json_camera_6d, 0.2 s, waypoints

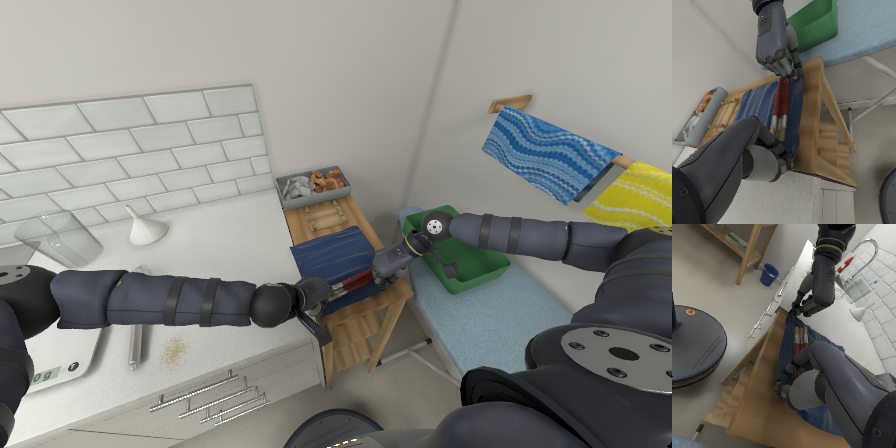R 134 168 648, 0 70 72, -97 16 -16, 0, tips 16 41 123, 16 54 124, 7 45 63, -10 43 56, -22 42 51. L -41 220 598, 1 70 71, -56 59 -58, 0, tips 14 -40 125, 17 -51 126, 6 -45 63, -10 -43 56, -22 -41 51. Base. Head -20 46. Camera 1511, 0 -70 -72
{"right": {"position": [0.134, 0.168, 0.648], "rotation": [0.224, 0.699, -0.679, -0.975, 0.161, -0.156], "gripper": 0.000, "thumb": [0.016, 0.041, 0.123], "index": [0.016, 0.054, 0.124], "middle": [0.007, 0.045, 0.063], "ring": [-0.010, 0.043, 0.056], "little": [-0.022, 0.042, 0.051]}, "left": {"position": [-0.041, 0.220, 0.598], "rotation": [0.826, 0.397, -0.400, -0.564, 0.590, -0.578], "gripper": 0.000, "thumb": [0.014, -0.040, 0.125], "index": [0.017, -0.051, 0.126], "middle": [0.006, -0.045, 0.063], "ring": [-0.010, -0.043, 0.056], "little": [-0.022, -0.041, 0.051]}, "base": [0.000, 0.000, 0.000], "head": [-0.350, 0.797]}

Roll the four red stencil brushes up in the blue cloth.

{"right": {"position": [0.137, 0.173, 0.643], "rotation": [0.181, 0.705, -0.685, -0.983, 0.130, -0.126], "gripper": 0.000, "thumb": [0.020, 0.070, 0.108], "index": [0.022, 0.027, 0.108], "middle": [0.007, 0.045, 0.063], "ring": [-0.011, 0.043, 0.056], "little": [-0.022, 0.042, 0.051]}, "left": {"position": [-0.042, 0.220, 0.598], "rotation": [0.824, 0.400, -0.402, -0.567, 0.589, -0.576], "gripper": 0.000, "thumb": [0.020, -0.077, 0.105], "index": [0.024, -0.016, 0.105], "middle": [0.006, -0.045, 0.063], "ring": [-0.010, -0.043, 0.056], "little": [-0.021, -0.041, 0.051]}, "base": [0.000, 0.000, 0.000], "head": [-0.350, 0.797]}
